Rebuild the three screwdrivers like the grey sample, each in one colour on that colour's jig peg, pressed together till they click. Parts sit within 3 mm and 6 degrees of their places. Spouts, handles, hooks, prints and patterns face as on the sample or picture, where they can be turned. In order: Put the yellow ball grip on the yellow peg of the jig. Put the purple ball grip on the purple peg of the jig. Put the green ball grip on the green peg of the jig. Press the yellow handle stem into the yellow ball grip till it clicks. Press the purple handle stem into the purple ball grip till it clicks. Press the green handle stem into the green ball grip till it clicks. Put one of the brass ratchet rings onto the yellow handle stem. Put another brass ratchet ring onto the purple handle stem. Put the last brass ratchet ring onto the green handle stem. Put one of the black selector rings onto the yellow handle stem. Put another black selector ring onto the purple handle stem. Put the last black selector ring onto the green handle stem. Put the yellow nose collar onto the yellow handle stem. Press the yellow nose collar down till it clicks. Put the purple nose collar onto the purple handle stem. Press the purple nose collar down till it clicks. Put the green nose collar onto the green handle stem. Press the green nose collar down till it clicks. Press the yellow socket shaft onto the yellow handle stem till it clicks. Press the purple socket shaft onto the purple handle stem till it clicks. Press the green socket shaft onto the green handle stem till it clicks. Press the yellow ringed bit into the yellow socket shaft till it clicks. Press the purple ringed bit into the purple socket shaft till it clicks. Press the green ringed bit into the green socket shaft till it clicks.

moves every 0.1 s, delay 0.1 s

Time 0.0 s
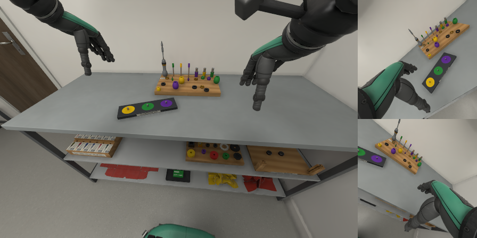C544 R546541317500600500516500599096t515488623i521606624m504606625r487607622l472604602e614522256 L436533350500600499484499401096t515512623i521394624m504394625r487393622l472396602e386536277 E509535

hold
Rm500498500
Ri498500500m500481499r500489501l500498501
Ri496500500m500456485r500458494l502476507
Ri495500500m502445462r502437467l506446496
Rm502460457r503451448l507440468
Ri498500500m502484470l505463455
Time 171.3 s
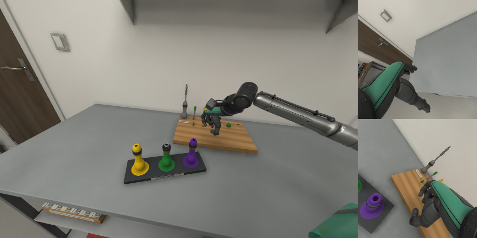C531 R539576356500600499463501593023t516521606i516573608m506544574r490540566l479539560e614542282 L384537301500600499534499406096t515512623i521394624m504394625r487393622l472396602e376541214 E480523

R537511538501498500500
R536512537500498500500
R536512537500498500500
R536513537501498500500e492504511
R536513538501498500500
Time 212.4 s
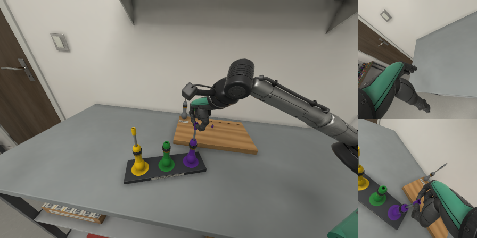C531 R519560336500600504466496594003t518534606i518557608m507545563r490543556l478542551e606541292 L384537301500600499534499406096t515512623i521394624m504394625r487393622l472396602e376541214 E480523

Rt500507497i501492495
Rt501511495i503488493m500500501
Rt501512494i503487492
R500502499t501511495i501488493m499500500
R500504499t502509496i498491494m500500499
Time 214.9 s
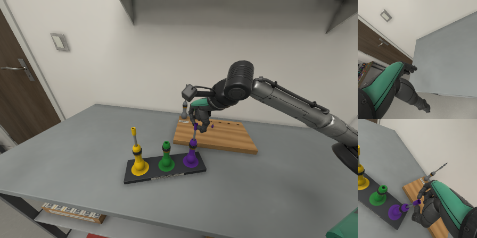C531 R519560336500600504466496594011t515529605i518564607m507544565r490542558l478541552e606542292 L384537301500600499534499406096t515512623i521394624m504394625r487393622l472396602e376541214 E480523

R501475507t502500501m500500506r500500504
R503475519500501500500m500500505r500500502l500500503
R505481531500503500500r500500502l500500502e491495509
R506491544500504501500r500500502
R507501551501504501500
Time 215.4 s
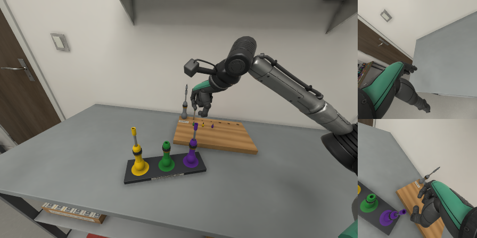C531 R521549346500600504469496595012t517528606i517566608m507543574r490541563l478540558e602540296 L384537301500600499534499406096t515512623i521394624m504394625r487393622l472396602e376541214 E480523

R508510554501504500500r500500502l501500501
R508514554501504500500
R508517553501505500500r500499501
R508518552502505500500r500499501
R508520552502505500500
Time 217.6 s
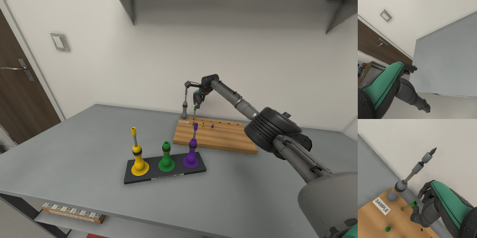C531 R532579420499600506487494599012t517528606i517566608m507543574r490540566l479539559e563544314 L384537301500600499534499406096t515512623i521394624m504394625r487393622l472396602e376541214 E480523

R500509500
R500508500
R501506500
hold
hold
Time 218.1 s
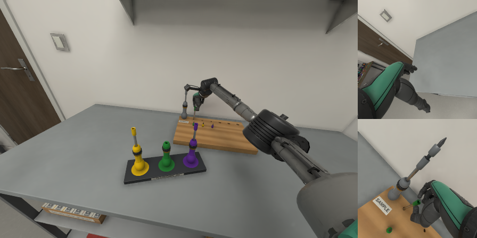C531 R532583420499600506487494599012t517528606i517566608m507543574r490540566l479539559e563545314 L384537301500600499534499406096t515512623i521394624m504394625r487393622l472396602e376541214 E480523

hold
hold
R500500499t500503500i500497500
Rt500505500i500495500
R500501499
R500500499i500495500
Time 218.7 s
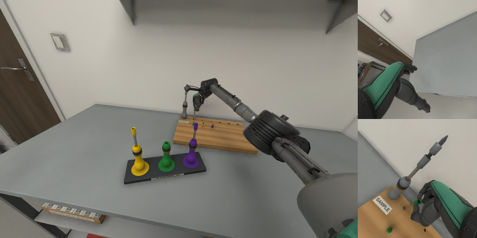C531 R532583420499600506488494599007t517531607i518563608m507543574r490540566l479539559e564546313 L384537301500600499534499406096t515512623i521394624m504394625r487393622l472396602e376541214 E480523

Ri500495500
Rt500502500i500495500
Rt501500500i500499500
R500499500t501501498i501498498r500500499
R500496500t501504497i501495497m500500497r500500497l500500498
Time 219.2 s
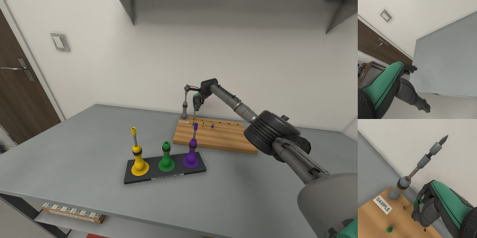C531 R532583419499600506488494599004t518532606i518558608m507543574r490540566l479539559e564546313 L384537301500600499534499406096t515512623i521394624m504394625r487393622l472396602e376541214 E480523

R500492500t500507496i501493496
R500486499m500500497r500500497l501500497
R499483498t500507497i501492496m500500497r500500497
R497485493m500500497r500500497l501500498
R495489487500499500500m500500497r500500497l500500498
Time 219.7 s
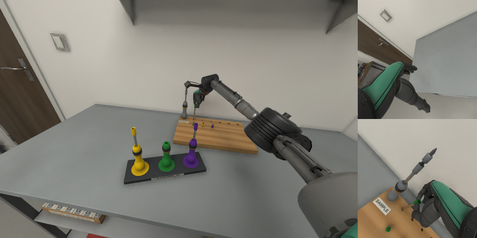C531 R531577419499600506487494599002t518534606i518558608m507543569r490540562l479540556e564544314 L384537301500600499534499406096t515512623i521394624m504394625r487393622l472396602e376541214 E480523

R491489478500497500500m500500497r500500497l500500498
R488488470499495501500e529502493
R485485462499494501500m500500497r500501498l500501498
R482483457499492500500
R480482454499491500500
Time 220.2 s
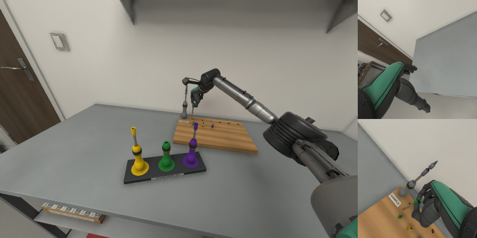C531 R525570404498600506480494598002t518534606i518558608m507543565r491541558l479540553e576545310 L384537301500600499534499406096t515512623i521394624m504394625r487393622l472396602e376541214 E480523

R480483453499490500500m500501498r499501499l500501499
R480482452499489500500
R480482452499489500500
R480482453499489500500m500501500r500501499l500501499
R479482453499488500500
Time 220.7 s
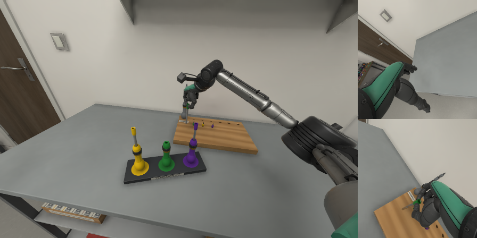C531 R515561379498600506463494593002t518534606i518558608m507544563r490542557l478541552e587545306 L384537301500600499534499406096t515512623i521394624m504394625r487393622l472396602e376541214 E480523

R479483452499488500500e506493497
R479483452498489501500e506493497
R480483452498490501500
R480483452499490500500
R479485453499491500500
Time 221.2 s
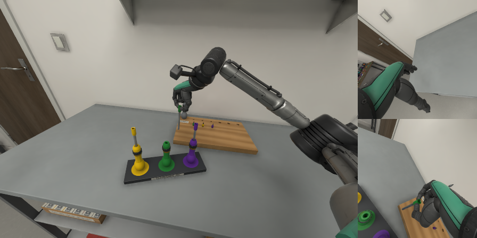C531 R504553354497600505445495584003t517534606i518558608m507545563r490542556l478542551e590543304 L384537301500600499534499406096t515512623i521394624m504394625r487393622l472396602e376541214 E480523

R479486454499492500500
R482489460499494500500
R486492467
R491497477499498500500
R495500487
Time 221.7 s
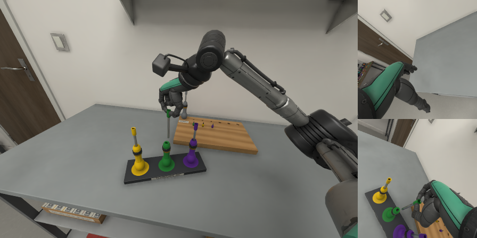C531 R495547333497600504437495578003t517534606i518558608m507545563r490542556l478542551e587541306 L384537301500600499534499406096t515512623i521394624m504394625r487393622l472396602e376541214 E480523

R497501495
R499500498
hold
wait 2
R500500500
R500502500
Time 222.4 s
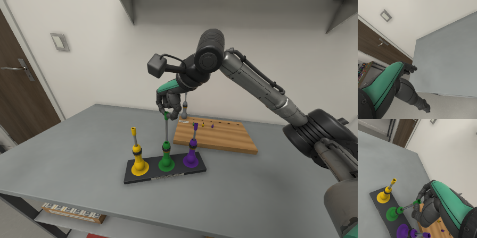C531 R494548331497600503436495577003t517534606i518558608m507545563r490542556l478542551e586541307 L384537301500600499534499406096t515512623i521394624m504394625r487393622l472396602e376541214 E480523

R500504500
R500504500
R500504500
R500505499
R500506499
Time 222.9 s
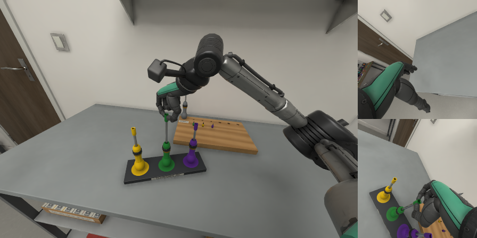C531 R494550331497600503437495577003t517534606i518558608m507545563r490542556l478542551e587541306 L384537301500600499534499406096t515512623i521394624m504394625r487393622l472396602e376541214 E480523

R500505500
R500505500
R500505500
R501505499
R501505500
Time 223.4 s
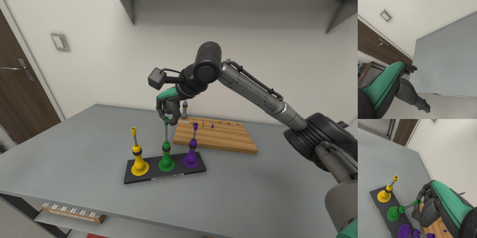C531 R494553331497600503436496577003t517534606i518558608m507545563r490542556l478542551e587543306 L384537301500600499534499406096t515512623i521394624m504394625r487393622l472396602e376541214 E480523

R500505500
R500505500
R500505500
R500504500
R500504499e504497498
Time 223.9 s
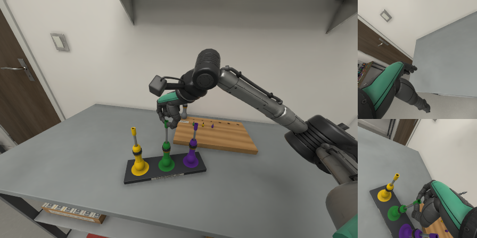C531 R494556331497600503437496577003t517534606i518558608m507545563r490542556l478542551e588544305 L384537301500600499534499406096t515512623i521394624m504394625r487393622l472396602e376541214 E480523

R500505499e503498498
R500505499
R500505500
R500505501
R500505500
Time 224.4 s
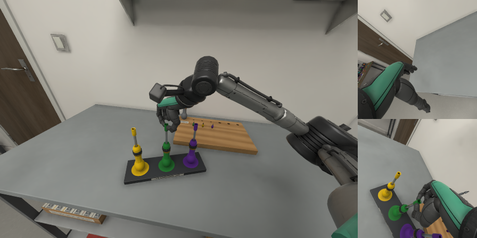C531 R494559331497600503436495577003t517534606i518558608m507545563r490542556l478542551e589544305 L384537301500600499534499406096t515512623i521394624m504394625r487393622l472396602e376541214 E480523

R501504499
hold
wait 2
Rt501511495i502488493r500501500l500499500
Rt501515492i503485490
R500500500t502515492
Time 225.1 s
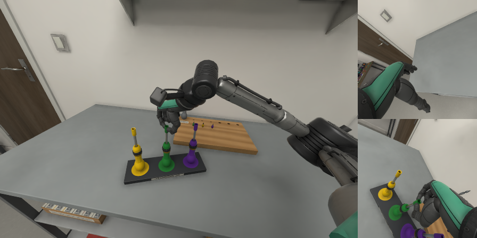C531 R494560331497600503436496577002t517534606i518558608m507545563r490543556l478542551e590545304 L384537301500600499534499406096t515512623i521394624m504394625r487393622l472396602e376541214 E480523

R500502500t502516492i504484490
R500504500
R500505500
R500507500
R500509500
